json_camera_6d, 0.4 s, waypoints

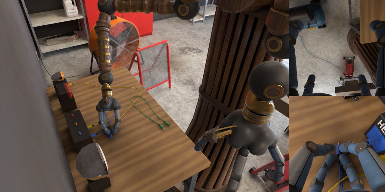R -177 183 1148, 12 99 -11, -76 16 63, 22, tips 0 -21 179, 21 0 179, 1 21 179, -21 0 179. L 264 186 625, 2 77 64, -89 -27 36, 195, tips 0 110 179, 110 0 179, 0 -110 179, -110 0 179. Camera 898, -1 -77 -63
{"right": {"position": [-0.177, 0.183, 1.148], "rotation": [-0.642, -0.011, -0.767, -0.758, 0.161, 0.632], "gripper": 0.022, "thumb": [0.000, -0.021, 0.179], "index": [0.021, 0.000, 0.179], "middle": [0.001, 0.021, 0.179], "ring": [-0.021, 0.000, 0.179]}, "left": {"position": [0.264, 0.186, 0.625], "rotation": [-0.452, 0.573, -0.683, -0.892, -0.275, 0.360], "gripper": 0.195, "thumb": [0.000, 0.110, 0.179], "index": [0.110, 0.000, 0.179], "middle": [0.000, -0.110, 0.179], "ring": [-0.110, 0.000, 0.179]}}

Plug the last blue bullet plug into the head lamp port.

{"right": {"position": [-0.180, 0.190, 1.156], "rotation": [-0.642, -0.011, -0.767, -0.758, 0.162, 0.632], "gripper": 0.010, "thumb": [0.000, -0.015, 0.179], "index": [0.015, 0.000, 0.179], "middle": [0.000, 0.015, 0.179], "ring": [-0.014, 0.000, 0.178]}, "left": {"position": [0.264, 0.185, 0.625], "rotation": [-0.452, 0.574, -0.683, -0.892, -0.275, 0.359], "gripper": 0.195, "thumb": [0.000, 0.110, 0.179], "index": [0.110, 0.000, 0.179], "middle": [0.000, -0.110, 0.179], "ring": [-0.110, 0.000, 0.179]}}
